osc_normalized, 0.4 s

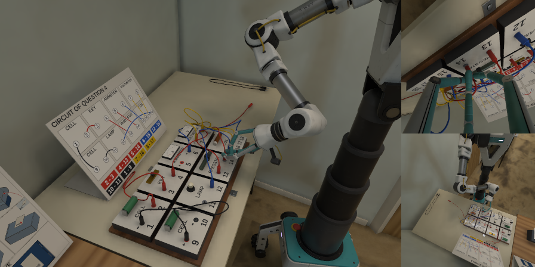R 437 12 79, 70 -26 -66, 71 29 64, 15, tips 0 3 195, 13 11 198, 19 -9 178. Base. Camera 444 753 711, 9 -79 -60, -99 -12 0

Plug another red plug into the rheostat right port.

[-0.005, 0.007, -0.031, 0.000, 0.000, 0.000, 0.81, 0.000, -0.090, 0.022, 0.000, 0.000, 0.000, 0.000, 0.000, 0.000, 0.000, 0.000, 0.000]
